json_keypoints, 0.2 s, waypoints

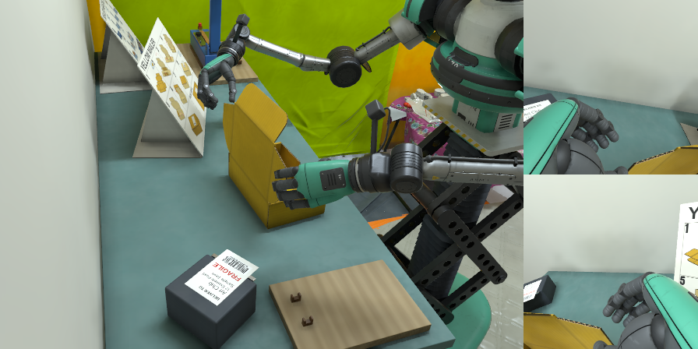R 633 -178 193, -10 83 -56, 99 13 2, 30, tips 15 24 124, 21 69 125, 4 69 125, -13 70 122, -27 72 109. L 584 196 201, 14 -82 -56, -99 -16 -2, 30, tips 15 -24 124, 21 -69 126, 4 -70 125, -12 -70 121, -28 -71 109. Base. Camera 866 864 689, -26 -79 -56, -96 29 4
{"right": {"points": [644.0, -276.9, 259.4, 607.9, -181.1, 192.1, 657.3, -174.6, 193.2], "thumb": [15.0, 24.3, 124.2], "index": [20.7, 69.0, 125.2], "middle": [4.4, 69.3, 125.4], "ring": [-12.7, 69.6, 121.6], "little": [-27.2, 71.8, 109.3]}, "left": {"points": [566.7, 294.0, 267.8, 559.0, 191.8, 200.4, 608.7, 199.7, 201.6], "thumb": [14.8, -24.2, 124.3], "index": [20.8, -69.5, 125.7], "middle": [3.8, -69.6, 124.9], "ring": [-12.5, -69.7, 121.1], "little": [-27.7, -71.5, 108.8]}, "base": [0.0, 0.0, 0.000]}

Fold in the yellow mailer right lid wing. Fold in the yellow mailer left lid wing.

{"right": {"points": [646.8, -265.0, 252.9, 609.3, -170.0, 185.2, 658.9, -162.8, 186.4], "thumb": [14.9, 24.3, 124.2], "index": [20.7, 69.1, 125.2], "middle": [4.4, 68.9, 125.4], "ring": [-12.7, 69.7, 121.6], "little": [-27.7, 71.7, 109.2]}, "left": {"points": [560.7, 277.9, 256.3, 555.6, 175.3, 189.4, 604.6, 184.1, 190.7], "thumb": [14.8, -25.0, 124.4], "index": [20.8, -69.3, 125.6], "little": [-27.6, -71.3, 108.8]}, "base": [0.0, -0.1, 0.000]}
